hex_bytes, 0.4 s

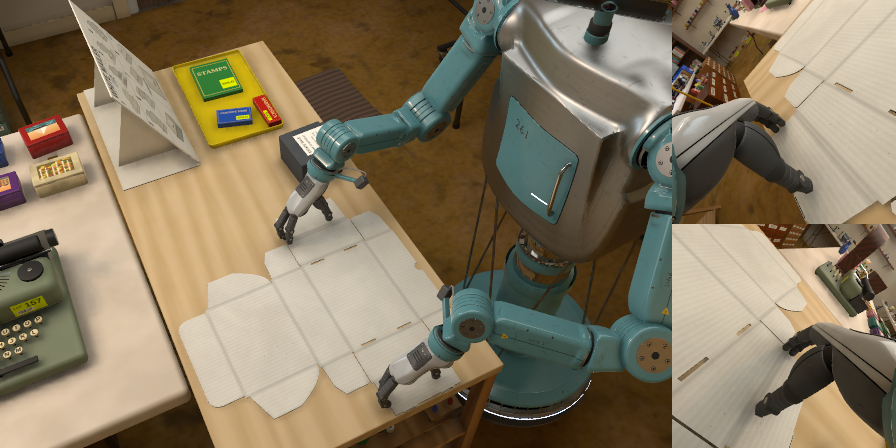R -67 1118 947, 8 100 5, -85 10 -52, 90, tips 15 -5 125, 21 99 125, 4 100 125. L 130 1120 565, 8 100 3, 91 -9 40, 90, tips 15 6 124, 21 -100 125, 4 -99 125. Base. Camera 1899, 0 76 65, 100 1 0

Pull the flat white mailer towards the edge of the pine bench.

91F5C783C8037FD81011E800800800800800800800800800741A0E83780380481113280080080080180C80C800800800800800800
